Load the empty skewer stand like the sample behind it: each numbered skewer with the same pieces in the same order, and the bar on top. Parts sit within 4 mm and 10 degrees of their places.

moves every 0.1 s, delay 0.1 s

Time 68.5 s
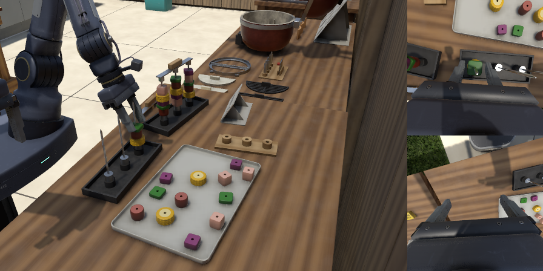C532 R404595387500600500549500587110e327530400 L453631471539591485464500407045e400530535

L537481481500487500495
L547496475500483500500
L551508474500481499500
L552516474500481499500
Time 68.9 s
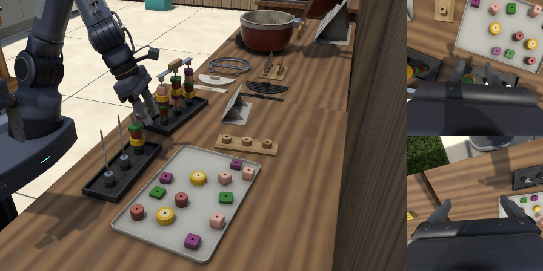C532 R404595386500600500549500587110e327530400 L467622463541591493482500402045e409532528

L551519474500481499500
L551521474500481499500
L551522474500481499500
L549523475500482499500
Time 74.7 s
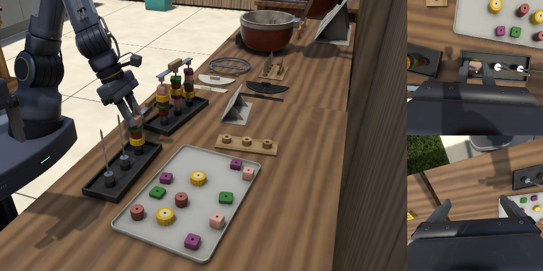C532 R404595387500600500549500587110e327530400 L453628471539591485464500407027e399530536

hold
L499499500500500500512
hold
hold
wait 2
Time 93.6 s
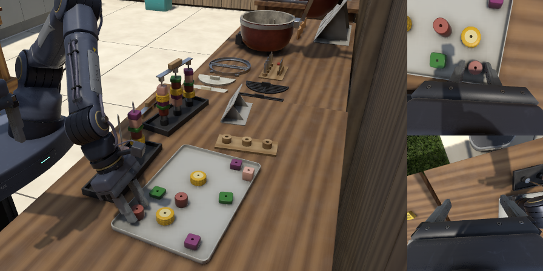C532 R404595386500600500549500587110e327530400 L460652409539591485464500407044e424552480

hold
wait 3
L500499501500500500497
hold
hold
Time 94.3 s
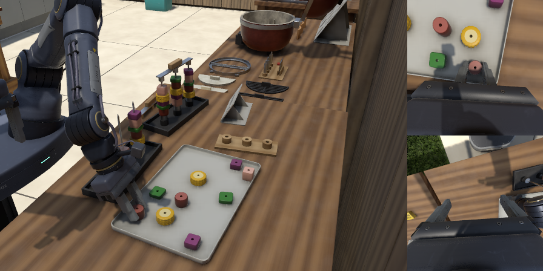C532 R404595386500600500549500587110e327530400 L460652409539591485464500407029e424552479

hold
L497484503
L494466507
L487451515
L481447523
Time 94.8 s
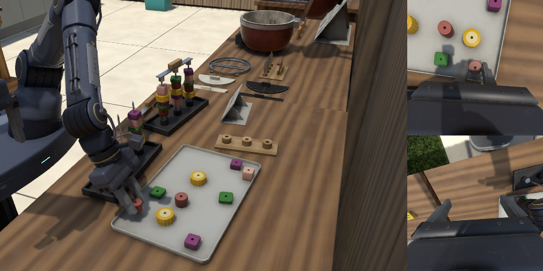C532 R404596386500600500549500587110e327530400 L460648409539591485464500407029e423549483

L477444529
L474446532
L473449534
L473452534
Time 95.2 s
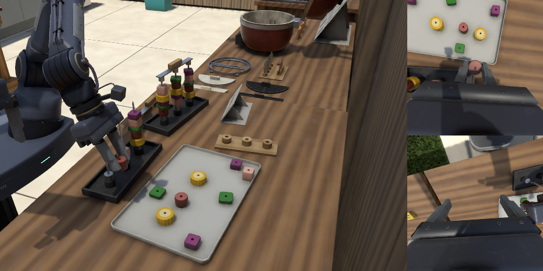C532 R404595386500600500549500587110e327530400 L450622421539591485464500407029e414536500

L475461531
L479472527
L486492518
L494507508
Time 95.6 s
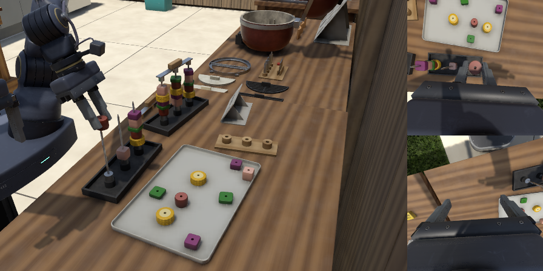C532 R404595386500600500549500587110e327530400 L440606434539591485464500407029e405530517

L498509502
hold
hold
hold
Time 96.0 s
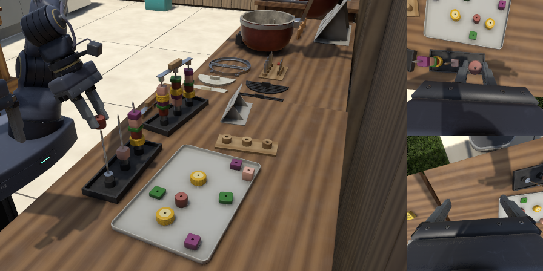C532 R404596386500600500549500587110e327530400 L439608436539591485464500407029e404529518

L500501501
L501503501
L500509501
L499517501
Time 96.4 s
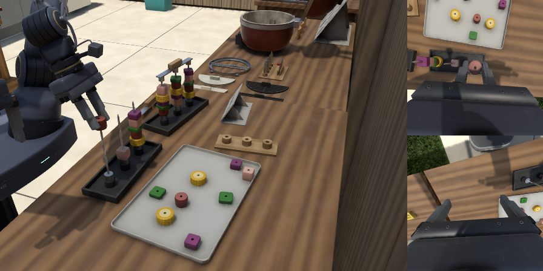C532 R404595386500600500549500587110e327530400 L439609436539591485464500407029e404529518

L499528501
L500537500
L500540500
L499540501
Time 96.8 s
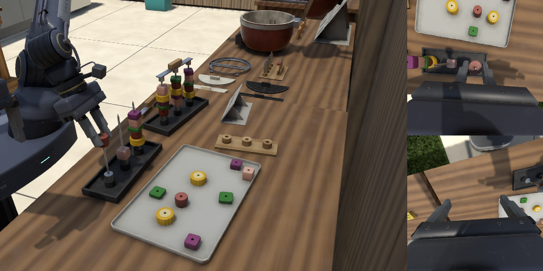C532 R404595386500600500549500587110e327530400 L439623436539591485464500407029e407531514

L499540501
L499538501
L499527501
L499514501
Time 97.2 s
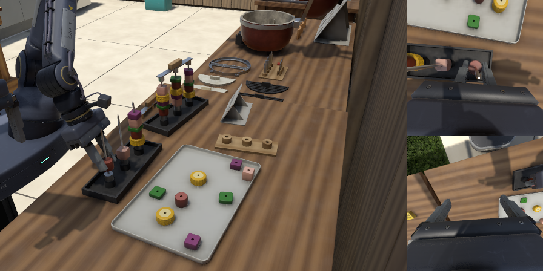C532 R404595386500600500549500587110e327530400 L439638436539591485464500407029e411534504

L499505501
L499501501
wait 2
L499499501500500500514
hold
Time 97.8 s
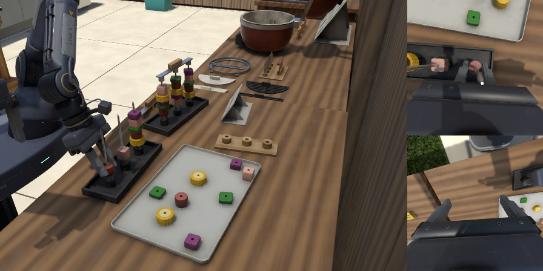C532 R404595386500600500549500587110e327530400 L439642436539591485464500407029e412535502

hold
hold
hold
hold
L500491501
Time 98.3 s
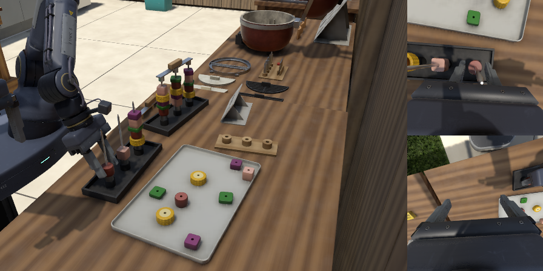C532 R404595386500600500549500587110e327530400 L439642436539591485464500407043e412535502

L500476501
L505460499
L514449498500498500500
L528452496500497500500
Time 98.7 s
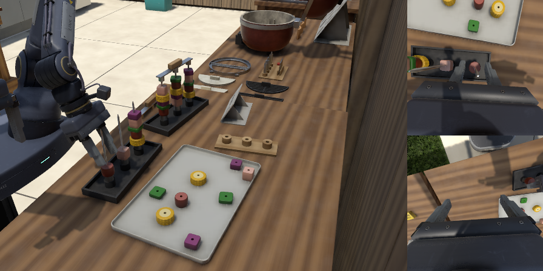C532 R404595386500600500549500587110e327530400 L441630436539591485464500407043e410533508

L544469493500496500500
L555488491500496500503
L560505490500495500500
L560516490500495499500
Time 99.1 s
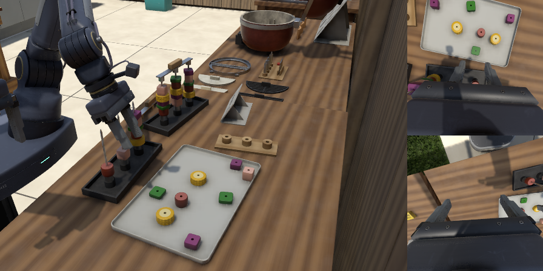C532 R404596386500600500549500587110e327530400 L460619432539591488470500405043e414534509

L560522490499495499500
L559525490499495499500
L558527491500495499500
L556527491500495499500
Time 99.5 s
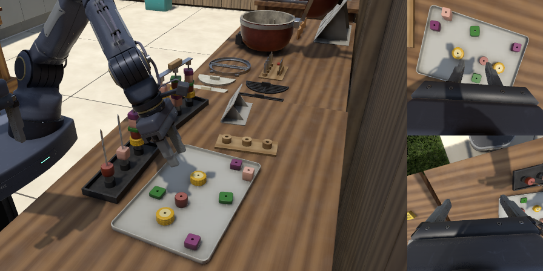C532 R404595386500600500549500587110e327530400 L486629428540591491477500403046e426545499

L556527491499495499500
L549525492499496499500
L536522494500497499500
L520514496
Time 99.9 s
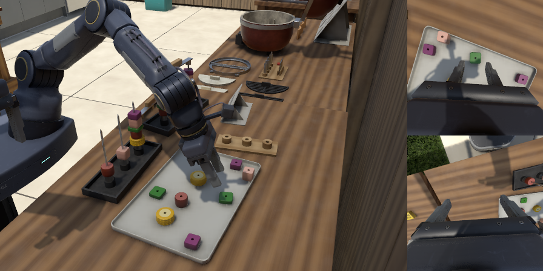C532 R404596386500600500549500587110e327530400 L508640424541591493484500401046e438562489

L507506498
L501500500
hold
hold
hold
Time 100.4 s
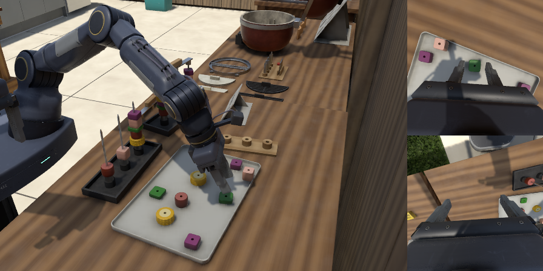C532 R404595386500600500549500587110e327530400 L512642423541591494484500401046e440567486

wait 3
L499513500500499500500
L500525500
L500526500500499500500
L500517501499499500485
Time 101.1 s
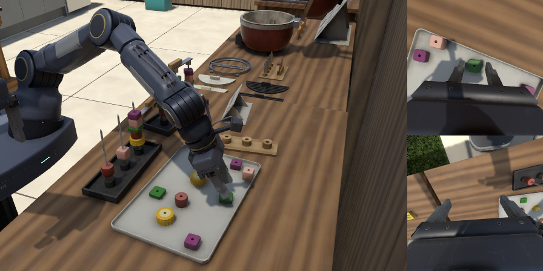C532 R404595386500600500549500587110e327530400 L512648423541591494485500401046e441570484

L499509501
L499503501500500499500
hold
hold
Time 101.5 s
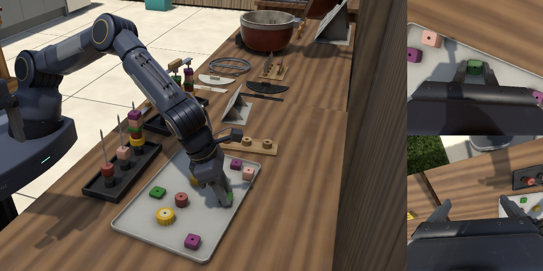C532 R404595386500600500549500587110e327530400 L512653423541591494486500401035e442572484

hold
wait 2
L494485502
L486470503500501500500
L471458505500503500500
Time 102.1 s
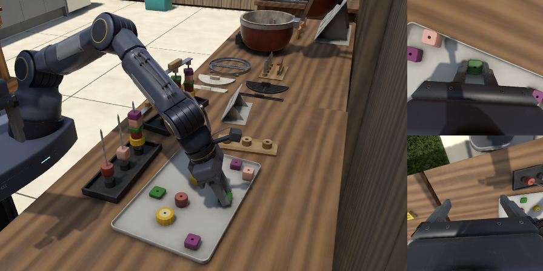C532 R404596386500600500549500587110e327530400 L511651423542591494486500401033e441570484

L457456508500504500500
L449457510500504500500
L445461510500505500500
L444464510500505501500
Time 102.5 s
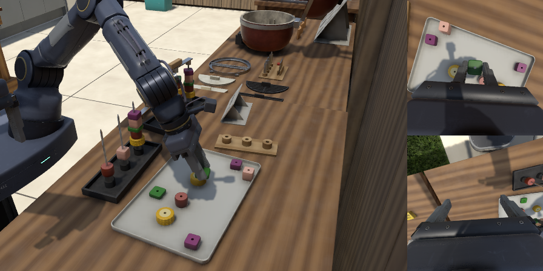C532 R404595386500600500549500587110e327530400 L495634426542590492481500402033e432552493

L444465510500505501500
L443466510500505501500
L442467510500505500500
L441468511501505500500
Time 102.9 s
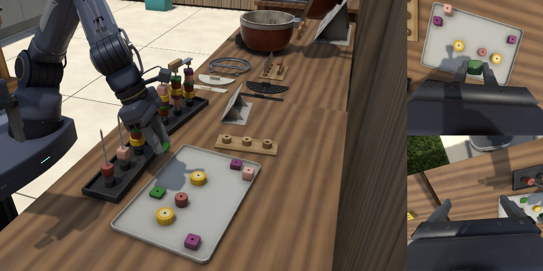C532 R404595386500600500549500587110e327530400 L475621430541590489474500403033e419538505

L441471511501505501500
L444477510500504501500
L452486509500504501500
L470500505
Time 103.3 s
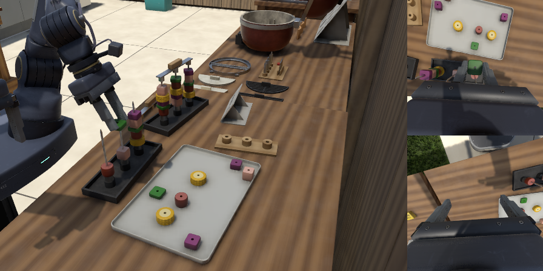C532 R404595386500600500549500587110e327530400 L447607435540590486467500406033e407530516

L486510502
L496510501
hold
hold
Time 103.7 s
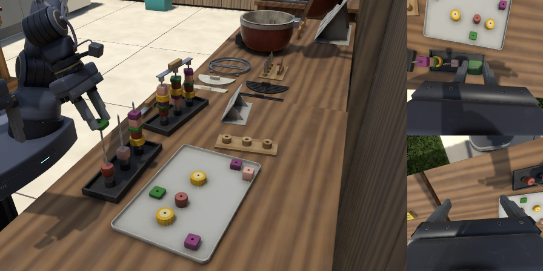C532 R404596386500600500549500587110e327530400 L439609436539591485465500406033e405530518

hold
L499506500
L499516501
L500532501
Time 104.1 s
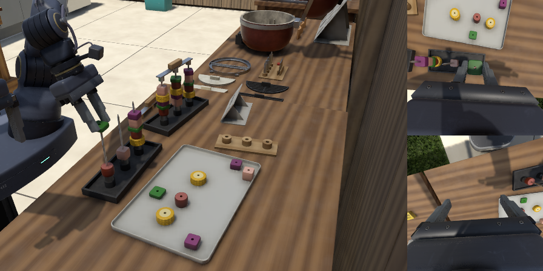C532 R404595386500600500549500587110e327530400 L439611436539591485465500406033e405530517

L500543501
L499549501
L499546501
L499532501
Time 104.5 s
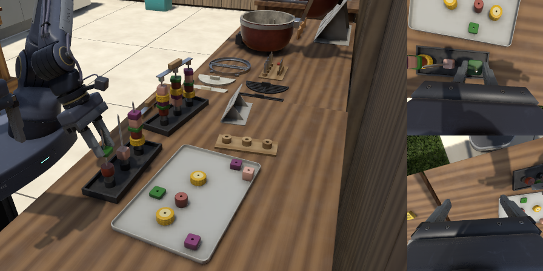C532 R404595386500600500549500587110e327530400 L439630436539591485465500406033e409532510

L499516500
hold
L499500501
hold
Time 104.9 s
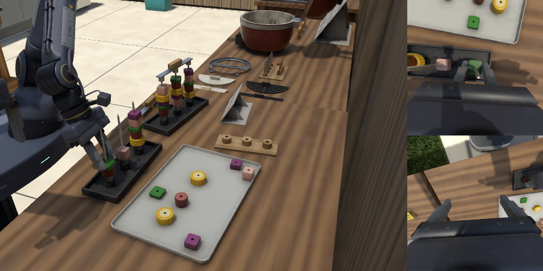C532 R404595386500600500549500587110e327530400 L439637436539591485465500406033e411534505

hold
L499499500500501499512
hold
L499499501500500500500
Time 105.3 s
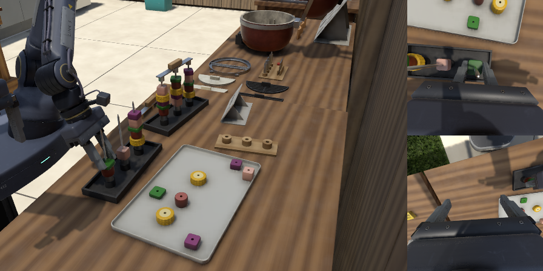C532 R404595386500600500549500587110e327530400 L439637436540591485464500407033e411533505

hold
hold
hold
L500497500
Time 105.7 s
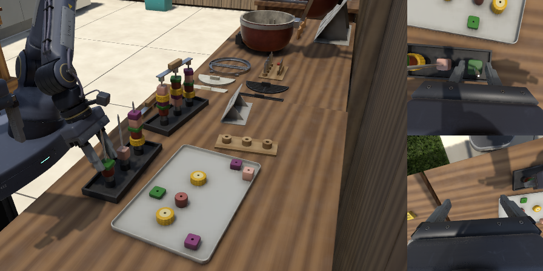C532 R404595386500600500549500587110e327530400 L439637436539591485464500407045e411533505

L501485500
L503471498
L510460492500499500500
L519459483
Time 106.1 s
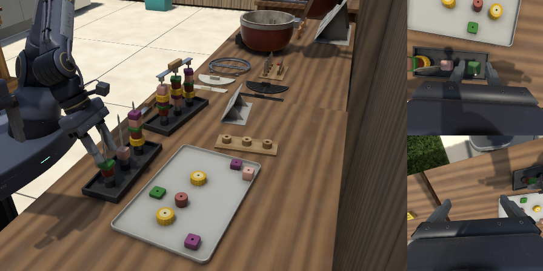C532 R404595386500600500549500587110e327530400 L440628435539591485464500407045e410532508

L530472473500499500500
L539488465500498500492
L542505463
L542515463500499499500
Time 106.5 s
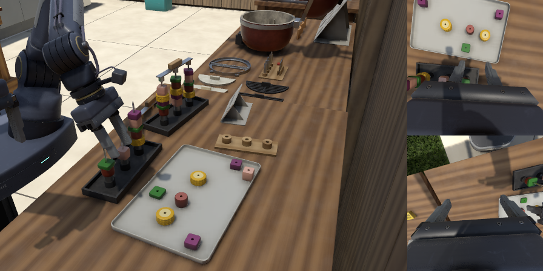C532 R404596386500600500549500587110e327530400 L454619422539591486466500406045e414535503

L543522463500498499500
L542524463499498499500
L541525463
L541526464499499499500
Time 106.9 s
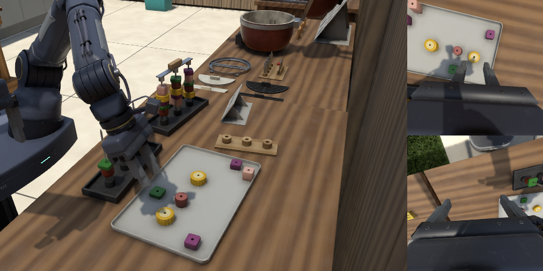C532 R404596386500600500549500587110e327530400 L472628406539591487469500405037e424548486

L540526465499498499500
L537525467
L528521474500499499500
L520517482
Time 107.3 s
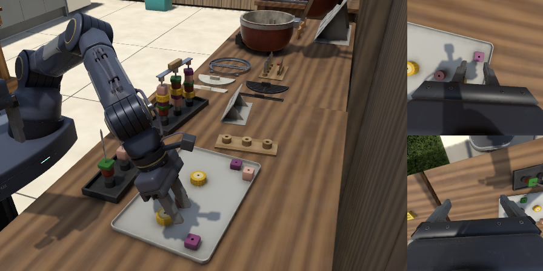C532 R404595386500600500549500587110e327530400 L488639391540591488471500404037e430568470

L509509491
L503503498
hold
hold
hold
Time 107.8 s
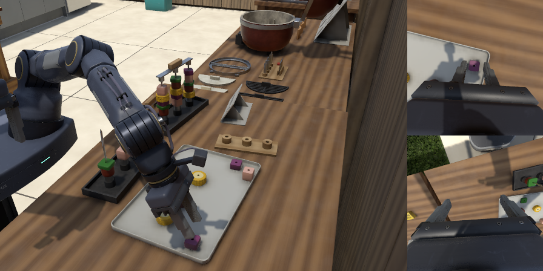C532 R404595386500600500549500587110e327530400 L492642388540591488471500404037e430579463

hold
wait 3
L500512502499503500500
L500525503499507500500
L500526503
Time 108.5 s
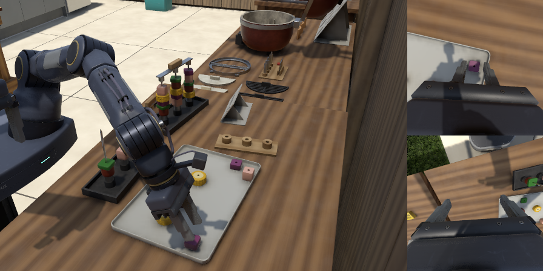C532 R404595386500600500549500587110e327530400 L492646388540591486468500405037e431579463

L499517501500502500490
L498508500
L499504501
hold
